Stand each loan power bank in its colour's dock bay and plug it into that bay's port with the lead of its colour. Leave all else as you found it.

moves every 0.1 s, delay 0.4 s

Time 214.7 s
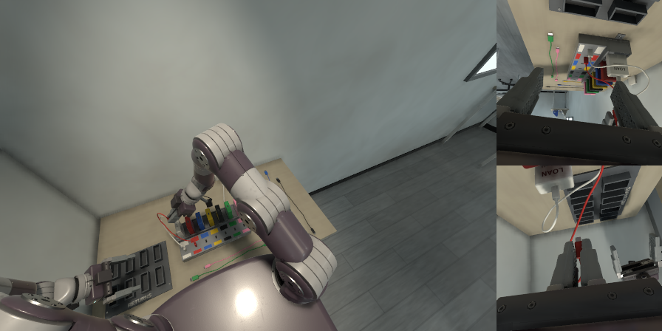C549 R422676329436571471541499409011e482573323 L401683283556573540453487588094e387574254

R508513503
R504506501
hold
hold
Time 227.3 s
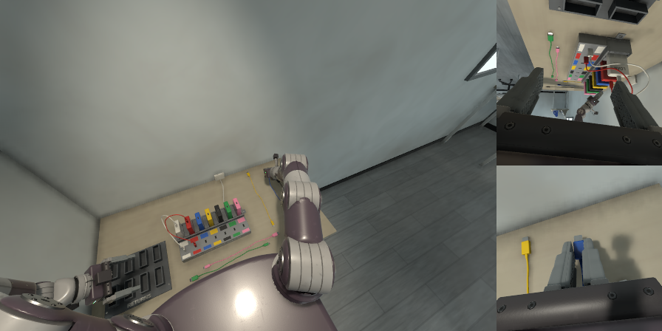C549 R525718428473570566595508530015e538619352 L401683283556573540454487588094e386574253

R495458451479506525500
R495460448476506525500
R495463445474505524500
R495467442471505523500
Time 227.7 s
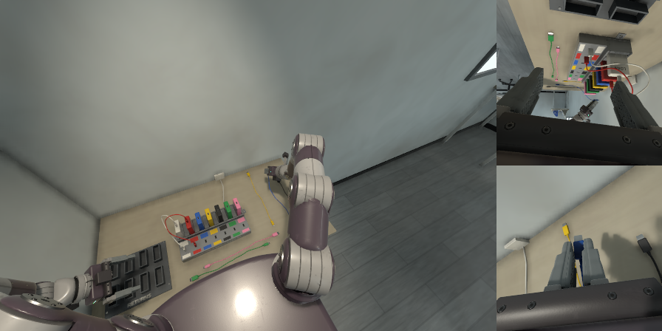C549 R524700410457570558589542516015e544596349 L401683283556573540454487588094e386574254

R496470440468504523500
R496471439466504521500
R496471439465503519500
R495472439464502517500
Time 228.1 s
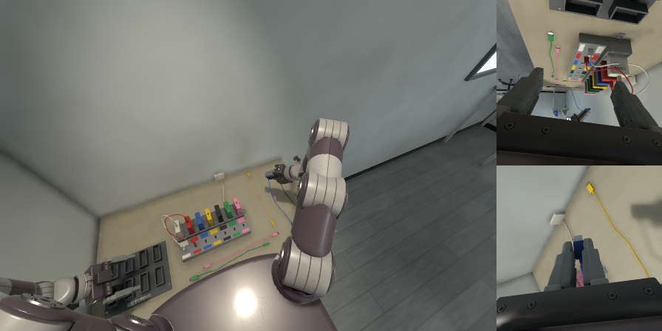C549 R522682388437567540569572488015e551579341 L400683283556573540454487588094e386574254

R492476441464501515500
R484488448469501510500e503498500
R475501457477500504500e494503508
R464515466485500499500e482509515
